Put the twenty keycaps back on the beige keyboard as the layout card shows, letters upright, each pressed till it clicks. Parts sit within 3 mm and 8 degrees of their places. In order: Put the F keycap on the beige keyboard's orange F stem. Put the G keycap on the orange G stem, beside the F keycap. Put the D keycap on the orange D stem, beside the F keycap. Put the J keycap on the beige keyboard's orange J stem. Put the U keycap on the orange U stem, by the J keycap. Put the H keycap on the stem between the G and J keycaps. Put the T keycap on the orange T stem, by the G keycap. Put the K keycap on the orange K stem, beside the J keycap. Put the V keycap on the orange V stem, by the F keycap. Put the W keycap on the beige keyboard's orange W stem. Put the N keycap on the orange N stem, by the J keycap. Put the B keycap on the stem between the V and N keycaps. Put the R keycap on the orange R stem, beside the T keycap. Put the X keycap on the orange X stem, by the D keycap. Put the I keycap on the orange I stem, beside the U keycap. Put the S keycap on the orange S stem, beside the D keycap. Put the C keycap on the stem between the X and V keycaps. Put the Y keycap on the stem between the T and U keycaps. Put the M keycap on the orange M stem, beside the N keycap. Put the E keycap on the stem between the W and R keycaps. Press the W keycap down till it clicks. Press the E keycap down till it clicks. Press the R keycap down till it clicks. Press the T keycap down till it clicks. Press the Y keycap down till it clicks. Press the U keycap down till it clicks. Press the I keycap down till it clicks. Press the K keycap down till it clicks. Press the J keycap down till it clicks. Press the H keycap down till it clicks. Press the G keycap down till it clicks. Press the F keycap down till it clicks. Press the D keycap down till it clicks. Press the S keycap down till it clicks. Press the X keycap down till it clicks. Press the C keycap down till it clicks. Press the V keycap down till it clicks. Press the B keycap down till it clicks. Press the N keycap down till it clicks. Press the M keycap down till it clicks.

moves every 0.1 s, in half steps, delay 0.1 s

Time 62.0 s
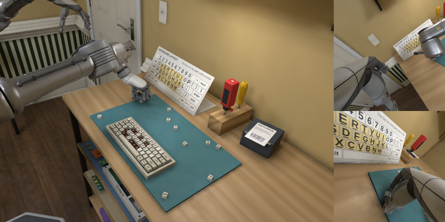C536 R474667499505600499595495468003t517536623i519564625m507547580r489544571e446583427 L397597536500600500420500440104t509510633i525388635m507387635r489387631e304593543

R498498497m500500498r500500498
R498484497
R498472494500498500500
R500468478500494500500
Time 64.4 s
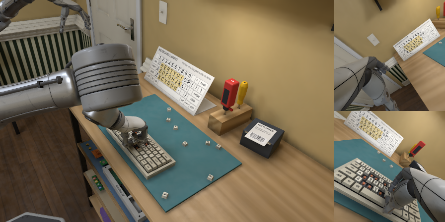C536 R474660419505600503584494554004t517536623i519564624m507547578r489544569e472553341 L397597536500600500420500440104t509510633i525388635m507387635r489387631e304593543

R500496496
hold
hold
R499500498
hold
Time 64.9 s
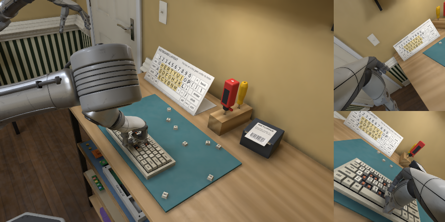C536 R474660418505600503584494554004t517536623i519564624m507547578r489544569e472553341 L397597536500600500420500440104t509510633i525388635m507387635r489387631e304593543

R498500501i500499500
R498502504498498501500t500501500i500499500
R498502504t500499500i500501500
hold
R496494498t500498500i500502500
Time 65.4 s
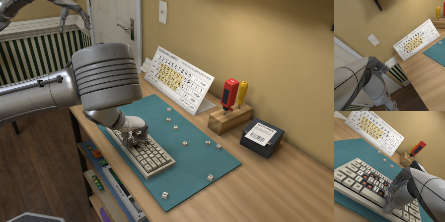C536 R474660419504600503583495555004t517536623i519565624m507547578r489544569e472553342 L397597536500600500420500440104t509510633i525388635m507387635r489387631e304593543

R496486498t500498500i500502500
R515480505500502500500t499495500i499506500
R547480515500508500500t499496500i499505500m500500501r500500501
R576486515500520500500i499503500
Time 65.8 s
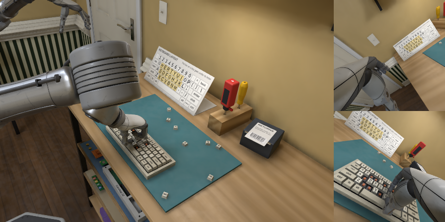C536 R475658419504600503584495554008t517533623i519568624m507547578r489544569e471551341 L397597536500600500420500440104t509510633i525388635m507387635r489387631e304593543

R595492508500534500500m500500502r500500502e502502522
R612498504502544499500e507508533
R627502509501546497500t500501500
R636506515499546498500
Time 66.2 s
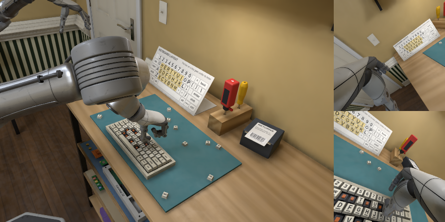C536 R495656422504600502594495535013t516530623i518571624m507547580r489544571e472551345 L397597536500600500420500440104t509510633i525388635m507387635r489387631e304593543

R637510517501546497500
R638516516501546497500
R638522516501546497500
R618526514501540497500
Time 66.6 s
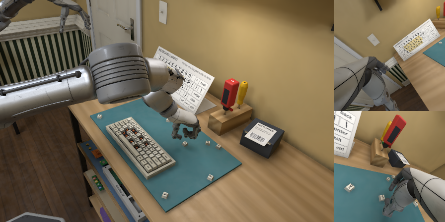C536 R524659426504600499600496501012t516531623i518571624m507547580r489544571e475559357 L397597536500600500420500440104t509510633i525388635m507387635r489387631e304593543

R579526509501528497500
R543518503502516496500
hold
R501500497
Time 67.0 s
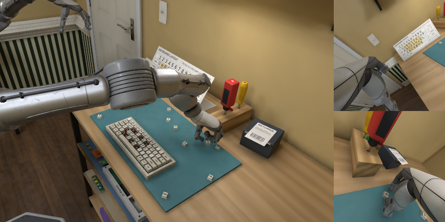C536 R543664429504600498598496479012t516531623i518571624m507547580r489544571e477571368 L397597536500600500420500440104t509510633i525388635m507387635r489387631e303593543

hold
hold
hold
hold
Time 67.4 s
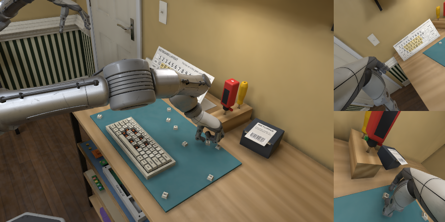C536 R543664429505600499598495479012t516531623i518571624m507547580r489544571e477571368 L397597536500600500420500440104t509510633i525388635m507387635r489387631e303593543

R499498498
hold
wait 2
R499510498t501504500i501496500
R499520498500502500500t501506500i501494500
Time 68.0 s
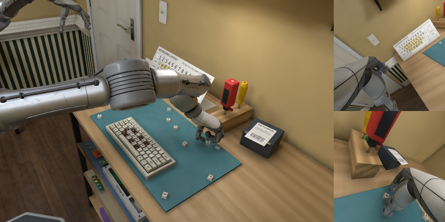C536 R543664429505600499598495479012t516531623i518571624m507547580r489544571e477571368 L397597536500600500420500440104t509510633i525388635m507387635r489387631e303593543

R498516497t501506500
Rt501506500i500494500
R496500498t501505500i500494500
Rt500501499i500498499m500500499
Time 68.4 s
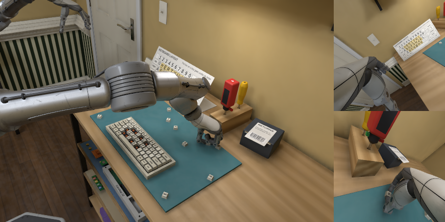C536 R543667429505600499597495478003t517537623i519565624m507547580r489544571e478573369 L397597536500600500420500440104t509510633i525388635m507387635r489387631e303593543

Rr500500499
R499500498m500500499
R499486498i500499499m500500499r500500498
R494472499
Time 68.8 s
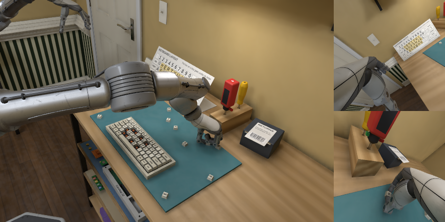C536 R543667429505600499597495478003t517536622i518565624m507547579r489544571e478573369 L397597536500600500420500440104t509510633i525388635m507387635r489387631e303593543

R477466498500506500500
R453468494500514500500e491466508
R411472491500528500500e487456513
R372474490498540501500
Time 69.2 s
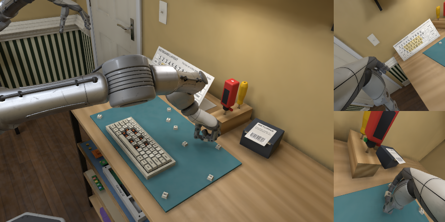C536 R539662428505600499596495474003t517536622i518565624m507547579r489544569e476567368 L397597536500600500420500440104t509510633i525388635m507387635r489387631e303593543

R352478488498546501500
R350484489498546501500
R352490488497546502500
R354496487498546504500
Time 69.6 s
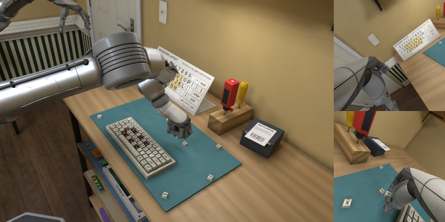C536 R510657426506600499584494446003t517536622i518565624m507547579r489544569e473558371 L397597536500600500420500440104t509510633i525388635m507387635r489387631e304593543

R351500486498546504500e488498548
R358504487498544504500e488504551
R391510489497534502500
R431514492497522502500
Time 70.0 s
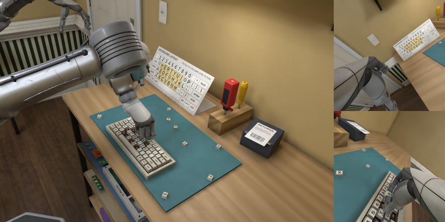C536 R479657424505600497562495422003t517536622i518565624m507547579r489544569e471556379 L397597536500600500420500440104t509510633i525388635m507387635r489387631e304593543

R468510494498512504500
R490506495
hold
hold
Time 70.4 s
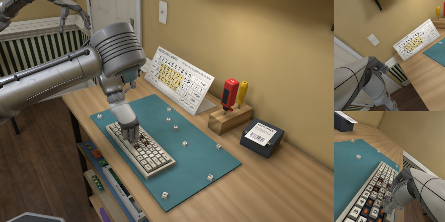C536 R470659423503600495553494416003t517536622i518565624m507547579r489544569e470558383 L397597536500600500420500440104t509510633i525388635m507387635r489387631e304593543

R496500498500498500500t500501500
R496502498503498501500i500499500
Rt500499500i500501500
hold
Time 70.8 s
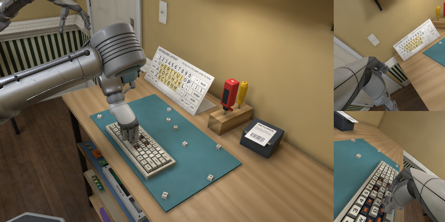C536 R470660423503600496554495416003t517536622i518565624m507547579r489544569e470558383 L397597536500600500420500440104t509510633i525388635m507387635r489387631e304593543

R501490497t500499500i500501500
R502482496t500498500i500502500
R514480489500498500500t499497500i499503500
R534484478500494500500t499496500i499504500m500500501r500500501
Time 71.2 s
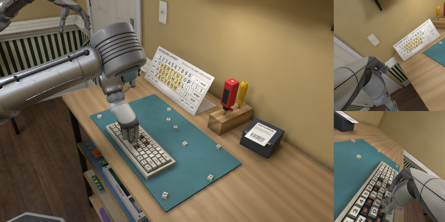C536 R470658423503600496554495416005t517535622i518567624m507547579r489544569e470557382 L397597536500600500420500440104t509510633i525388635m507387635r489387631e304593543

R569490460500490500500
R599494443500484500500r500500502
R613498435500482500500t500499500
R614500436501482497500e509498432
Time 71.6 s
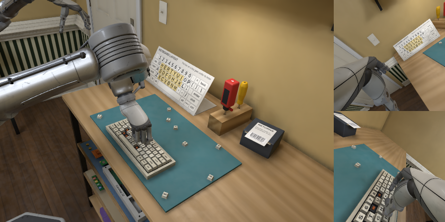C536 R484656416502600496560495420011t517531622i518570624m507547579r489544570e472555371 L397597536500600500420500440104t509510633i525388635m507387635r489387631e304593543

R614504436501482497500e507502436
R615506438501482497500e507510441
R614510436501482497500e508520445
R614510436501482497500e506520451
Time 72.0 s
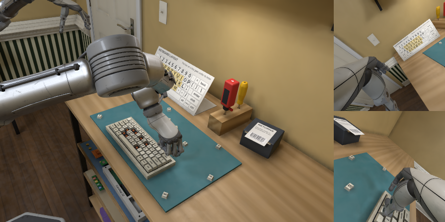C536 R508657403503600496570496429012t516531622i518570624m507547580r489544571e474556356 L397597536500600500420500440104t509510633i525388635m507387635r489387631e303593543

R614506436501482497500e505522456
R609504440501484497500e505524463
R581520453501488497500e507530481
R551536472501490497500
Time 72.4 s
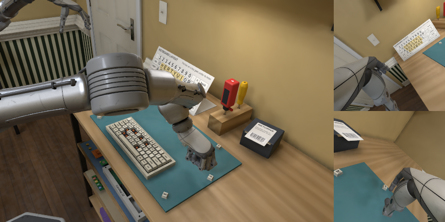C536 R532659390503600496578495438012t516531622i518571624m507547580r489544571e475560345 L397597536500600500420500440104t509510633i525388635m507387635r489387631e303593543

R523530488
R507510496
hold
hold
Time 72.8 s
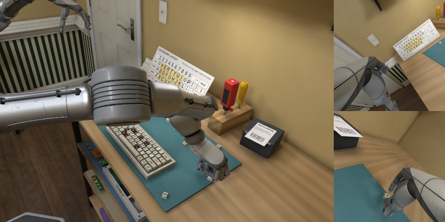C536 R540665387504600497581495442012t516531622i518571624m507547580r489544571e476564345 L397597536500600500420500440104t509510633i525388635m507387635r489387631e304593543

hold
hold
R497512499t501504500i501496500
R497522499502502499500t501505500i501495500
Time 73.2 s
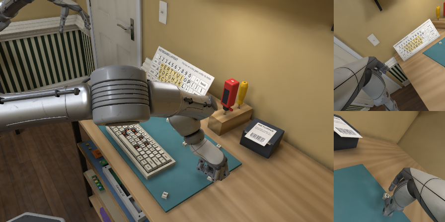C536 R539664387504600497581495442012t516531622i518571624m507547580r489544571e476564345 L397597536500600500420500440104t509510633i525388635m507387635r489387631e304593543

R498518497t501505500i501495500
Rt501505500i500494500
Rt501505500i500495500
Rt500501500i500499500
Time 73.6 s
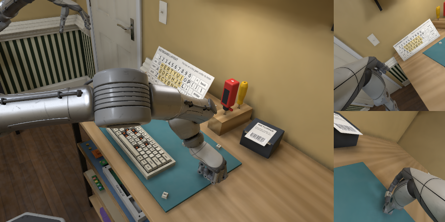C536 R539667386505600498580495441004t517536622i519565624m507547580r489544571e477566345 L397597536500600500420500440104t509510633i525388635m507387635r489387631e304593543

R497502499i500499499r500500499
R497500499m500500499
R497486499
R496470500r500500499
R482456509500492500500
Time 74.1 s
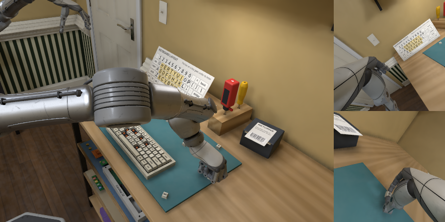C536 R539666387505600497580495441003t517536623i518565624m507547579r489544570e476565345 L397597536500600500420500440104t509510633i525388635m507387635r489387631e304593543

R465454523500482500500
R433468548500466500500
R404486569500452500500
R392494579500444500500e491470513
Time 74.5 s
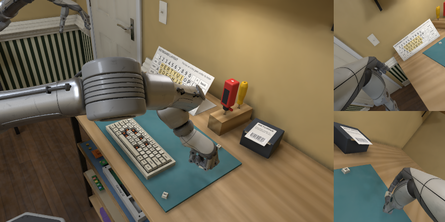C536 R529658394505600498590494456003t517536623i518565624m507547579r489544570e474559342 L397597536500600500420500440104t509510633i525388635m507387635r489387631e304593543

R390492580498442501500
R390490580499442503500
R390492580501444502500
R390494580501444502500
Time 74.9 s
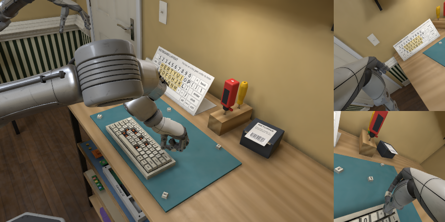C536 R506657411506600500600494498003t517536623i518565624m507547579r489544570e472553344 L397597536500600500420500440104t509510633i525388635m507387635r489387631e304593543

R391500578500444500500e499488546
R392502579501442502500e497488554
R397506576501444502500
R420510556501458502500
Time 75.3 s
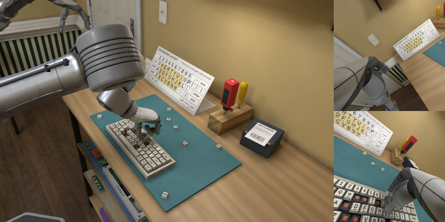C536 R483657428505600502592494539003t517536623i518565624m507547579r489544570e472549353 L397597536500600500420500440104t509510633i525388635m507387635r489387631e304593543

R451512534501474502500
R478508514
hold
hold
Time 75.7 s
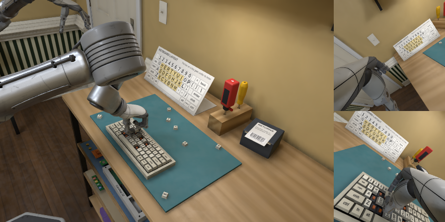C536 R473659435505600503584495553003t517536623i518565624m507547579r489544570e472550360 L397597536500600500420500440104t509510633i525388635m507387635r489387631e304593543

hold
R501502497500496500500
R502506496500494500500i500499500
Rt500499500i500501500
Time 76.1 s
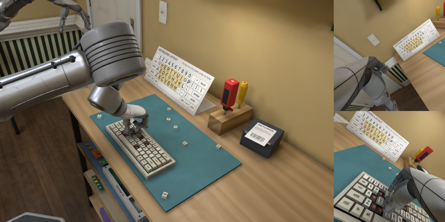C536 R474660435504600503583495555003t517536623i518565624m507547579r489544570e472551360 L397597536500600500420500440104t509510633i525388635m507387635r489387631e304593543

R501498497
R498490497t500498500i500501500
R502482499i500502500
R518482505500510500500t499497500i499504500
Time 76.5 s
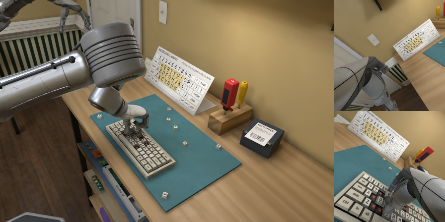C536 R474659435504600503583495555005t517535622i518566624m507547579r489544570e472551359 L397597536500600500420500440104t509510633i525388635m507387635r489387631e304593543

R542488513500522500500t499496500i499505500m500500501r500500501
R582500531500542500500
R617510546500560500500e505530571
R633508552500568500500r500500501e503540586
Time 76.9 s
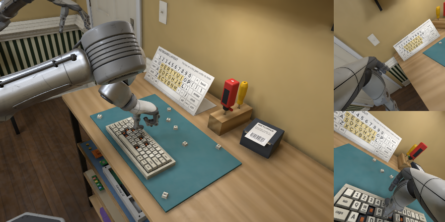C536 R487658440504600502593495535012t516531623i518571624m507547579r489544571e472551363 L397597536500600500420500440104t509510633i525388635m507387635r489387631e304593543

R630506550502566499500
R598520537501552497500m499500501
R561536520501532497500
R528528506501516497500
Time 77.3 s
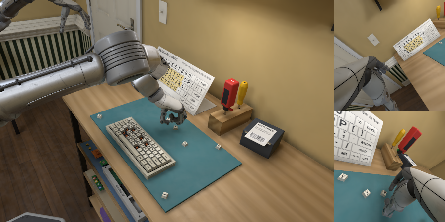C536 R510662450504600499600496494012t516531623i518571624m507547580r489544571e472561379 L397597536500600500420500440104t509510633i525388635m507387635r489387631e304593543

R509510499
hold
hold
R498512497t500502500i500497500
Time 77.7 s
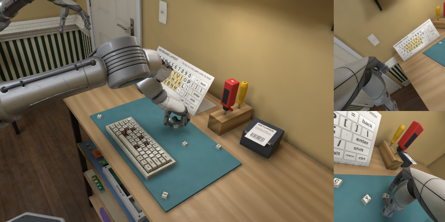C536 R513664450505600499599495489012t516531623i518571624m506547580r489544571e472565382 L397597536500600500420500440104t509510633i525388635m507387635r489387631e303593543

R498524497502500499500t501506500i501494500
R498518497
Rt501506500i501494500
Rt501505500i501494499
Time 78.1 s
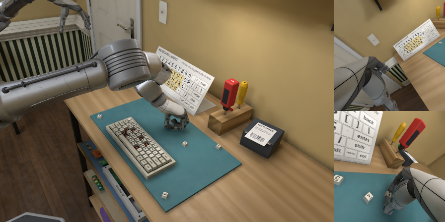C536 R513667450506600500599495489005t517536622i518567624m506547580r489544571e473567383 L397597536500600500420500440104t509510633i525388635m507387635r489387631e303593543

R498502497t501506500i501494499
Rt500501499i500498498
R498500497t500501499i500498499m500500499r500500499
R501488497
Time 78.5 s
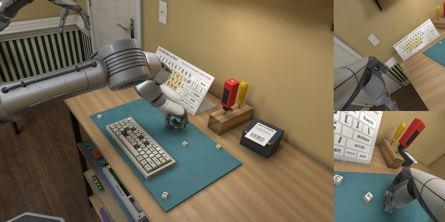C536 R512667450506600500599494489002t518538622i519566624m506547580r489544571e473567383 L397597536500600500420500440104t509510633i525388635m507387635r489387631e303593543

R498472497m500500498r500500498
R490470495500512500500
R477480491500526500500
R461486487500552500500
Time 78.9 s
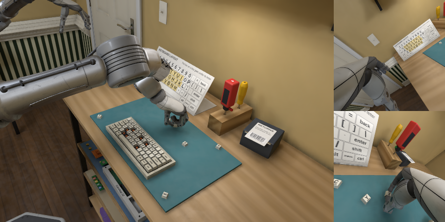C536 R511663450506600500598495483003t517537622i519566624m506547578r489544569e472564382 L397597536500600500420500440104t509510633i525388635m507387635r489387631e303593543

R447484484500574500500
R439480482500586500500
R438480481498588501500e484516549
R437486479499588503500e487520542
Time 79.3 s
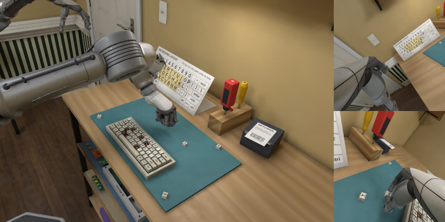C536 R500660447505600498576495435003t517537622i519566624m506547578r489544569e470565390 L397597536500600500420500440104t509510633i525388635m507387635r489387631e304593543

R437494479499588503500
R438498478499588503500
R438498478499588503500
R438498478499588503500
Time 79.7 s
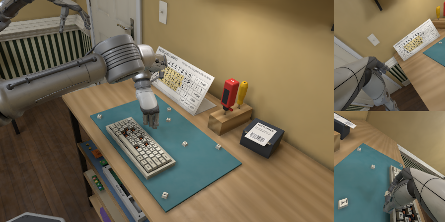C536 R487658443503600496523496403003t517537622i519566624m506547578r489544569e468569395 L397597536500600500420500440104t509510633i525388635m507387635r489387631e304593543

R438498478499588503500
R438500478499588503500
R437502476499588503500
R437502476502588503500e524518444
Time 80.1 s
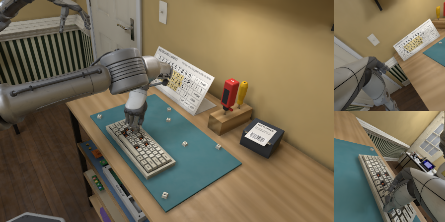C536 R474658439500600495460496408003t517537622i519566624m506547578r489544569e471575391 L397597536500600500420500440104t509510633i525388635m507387635r489387631e304593543

R440504477502586503500
R455504481502566503500
R471506488500542504500
R487504494502520503500
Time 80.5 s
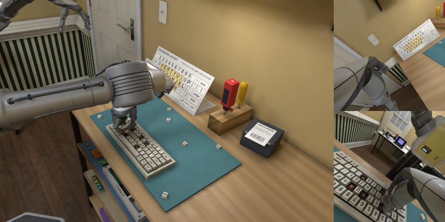C536 R463659435497600497419496441003t517537622i519566624m506547578r489544569e476577379 L397597536500600500420500440104t509510633i525388635m507387635r489387631e303593543

hold
R498500497501502502500
R498498497
hold
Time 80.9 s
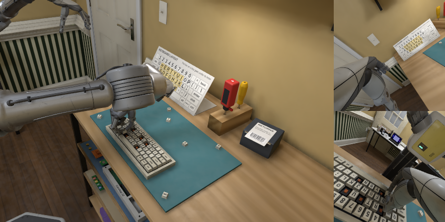C536 R462660435496600498416495446003t517537622i519566624m506547578r489544569e477578376 L397597536500600500420500440104t509510633i525388635m507387635r489387631e303593543

hold
hold
hold
R500498496
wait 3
R500500500t500501500i500499500
R502502503500502500500t500499500i500499500
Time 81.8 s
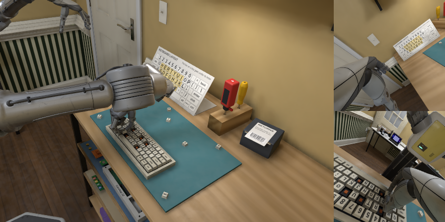C536 R462660434496600498416495446003t517537622i519566624m506547578r489544569e477578376 L397597536500600500420500440104t509510633i525388635m507387635r489387631e303593543

Ri500501500
R499498498t500499500
R498490497t500499500i500502500
R496482498500498500500t500498500i500502500
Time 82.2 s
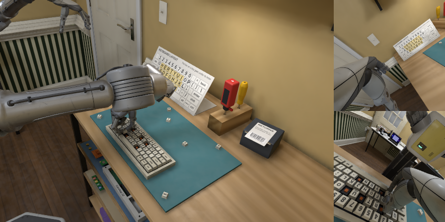C536 R462660435496600498416495447004t517536622i519566624m506547578r489544569e477578376 L397597536500600500420500440104t509510633i525388635m507387635r489387631e303593543

R488482508500492500500t499495500i499505500
R474488522500482500500t499495500i499504499m500500501r500500501
R451496546499466498500i499502499
R432504568499452498500m500500502r500500502
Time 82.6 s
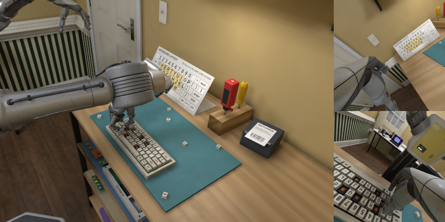C536 R460657437496600497419495441010t517532622i518571624m506547578r489544569e476577379 L397597536500600500420500440104t509510633i525388635m507387635r489387631e303593543

R420506580500446500500
R419506578500446500500e440508622
R420504575500444500500
R423504569500446500500
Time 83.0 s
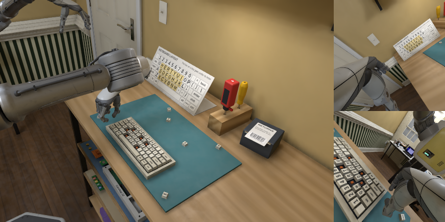C536 R444658453497600495446495416012t516531622i518571624m506546580r489544571e466578402 L397597537500600500420500440104t509510633i525388635m507387635r489387631e304593543

R441520552502460499500
R464538533502476499500
R484530512502488499500
hold
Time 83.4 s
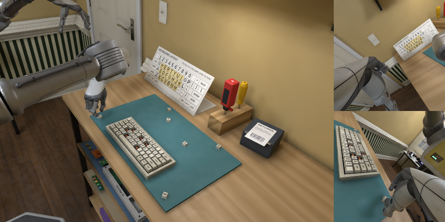C536 R431663465499600494474494404012t516531622i518571624m506546580r489544571e454581419 L397597536500600500420500440104t509510633i525388635m507387635r489387631e304593543

hold
hold
hold
hold
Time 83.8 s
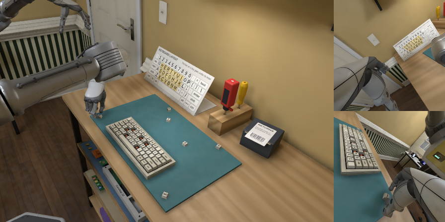C536 R431664466499600495476495403012t516531622i518571624m506546580r489544571e453582420 L397597536500600500420500440104t509510633i525388635m507387635r489387631e304593543

R499512498501504502500t501504500i501496500
R499522498501506502500t501505500i501495500
R501516497t501505500
R501504497t501505500i500495500
